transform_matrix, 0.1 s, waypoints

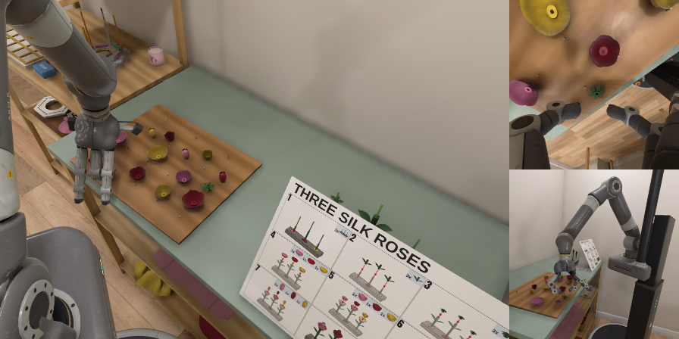R 197 476 55, -17 6 -98, -35 -94 0, 40, tips 0 -33 158, 30 125 157, 0 30 160, -30 125 157. Camera 268 -271 764, 31 60 -74, 91 -42 3
matrix: 0.921 -0.353 -0.166 0.197 -0.348 -0.936 0.059 0.476 -0.177 0.003 -0.984 0.055; gripper: 0.040; thumb: 0.000 -0.033 0.158; index: 0.030 0.125 0.157; middle: 0.000 0.030 0.160; ring: -0.030 0.125 0.157

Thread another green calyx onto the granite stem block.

matrix: 0.972 -0.217 -0.094 0.201 -0.215 -0.976 0.023 0.469 -0.097 -0.002 -0.995 0.027; index: 0.030 0.125 0.158; ring: -0.030 0.126 0.157
